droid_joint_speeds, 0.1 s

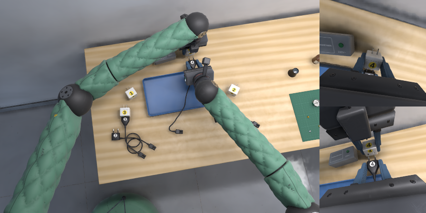R joints 84 28 -96 90 -130 37 45, 966 53 47, 63 47 -62, 60 -80 0, 33. L joints 76 16 -66 58 67 -98 -107, 1016 90 45, 0 0 -100, 59 -81 0, 39. Torso joints 585. Camera 543 4 1042, 19 9 -98, 44 -90 0

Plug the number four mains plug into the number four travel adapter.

[0.00, -0.07, 0.00, -0.11, 0.07, -0.03, -0.07, 0.82, 0.00, 0.00, 0.00, 0.00, 0.00, 0.00, 0.00, 0.77, 0.000]
